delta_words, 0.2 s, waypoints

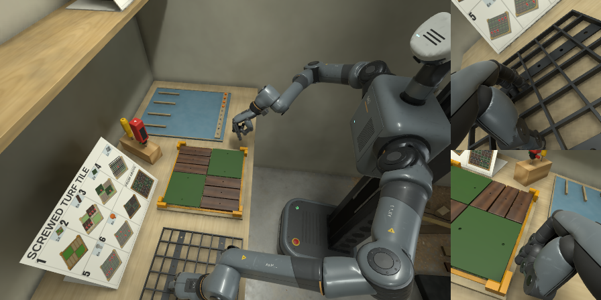R 68 763 704, -1 94 -35, -98 7 20, 0, tips 24 44 81, 23 47 124, 6 44 75, -13 40 67. L -109 841 126, 0 100 0, 99 0 -13, 73, tips 16 -5 124, 28 -93 126, 6 -94 124, -13 -41 58. Base. Camera 1726, 0 77 63, 100 0 0

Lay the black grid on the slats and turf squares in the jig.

R right 1t500500500i500499500m500500500r500499500 L right 1 up 34 away 3 close 15t507444485i498529499m500532494r500500499 B500500500
